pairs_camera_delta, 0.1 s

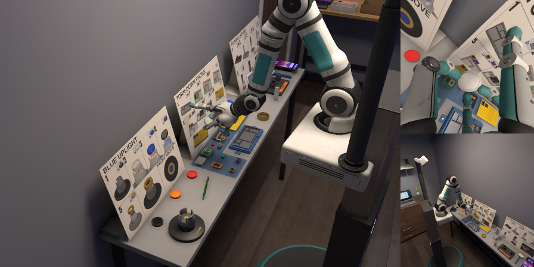R 36 -40 1762, -66 34 67, 52 -43 74, 41, tips 0 -30 132, 102 -33 138, 17 23 133, -16 21 132, -102 -33 138. Base. Camera 1166, 0 -81 -58

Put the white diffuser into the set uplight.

position x=-20 y=+32 z=-38 rotation rx=-6.5 ry=-1.3 rz=+0.2 grip=-2 thumb thumb_x=+0 thumb_y=+1 thumb_z=+0 index index_x=+4 index_y=-2 index_z=-4 middle middle_x=-1 middle_y=-1 middle_z=-1 ring ring_x=+0 ring_y=+0 ring_z=+0 little little_x=+0 little_y=+0 little_z=+0 | base forward=+0 left=+0 turn_left=+0.0
